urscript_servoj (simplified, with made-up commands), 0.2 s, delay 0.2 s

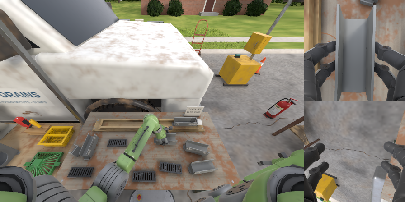R joints 71 -18 58 84 42 -121 -119, 237 -642 1042, 16 -42 -89, 5 91 -42, 95, tips 19 -55 147, 18 56 147, -18 56 147, -18 -55 147. L joints -28 -21 76 41 53 -99 57, 446 -104 933, 2 -44 -90, -100 0 -3, 49, tips 18 33 146, 18 -31 146, -18 -32 146, -18 33 146. Torso joints 802. Base. Head 0 45. Camera 112 -2 1652, 71 0 -71, 0 -100 0
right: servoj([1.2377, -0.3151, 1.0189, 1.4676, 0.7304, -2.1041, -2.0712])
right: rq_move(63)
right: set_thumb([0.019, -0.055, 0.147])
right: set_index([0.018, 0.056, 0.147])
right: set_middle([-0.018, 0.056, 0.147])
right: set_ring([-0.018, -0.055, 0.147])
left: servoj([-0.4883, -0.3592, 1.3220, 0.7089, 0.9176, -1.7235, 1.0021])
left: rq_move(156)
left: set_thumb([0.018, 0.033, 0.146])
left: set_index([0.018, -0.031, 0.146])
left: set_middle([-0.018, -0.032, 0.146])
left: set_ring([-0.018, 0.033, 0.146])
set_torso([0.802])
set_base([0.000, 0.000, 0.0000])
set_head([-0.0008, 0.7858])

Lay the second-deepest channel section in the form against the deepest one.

right: servoj([1.2405, -0.3183, 1.0202, 1.4708, 0.7328, -2.1050, -2.0726])
right: rq_move(61)
right: set_thumb([0.019, -0.056, 0.147])
right: set_ring([-0.018, -0.056, 0.147])
left: servoj([-0.4100, 0.0828, 1.0793, 0.4852, 0.8942, -1.6634, 0.8695])
left: rq_move(186)
left: set_thumb([0.018, -0.004, 0.130])
left: set_index([0.018, 0.023, 0.115])
left: set_middle([-0.018, 0.023, 0.115])
left: set_ring([-0.018, -0.022, 0.115])
set_base([0.000, 0.000, -0.0001])
set_head([0.0012, 0.7851])
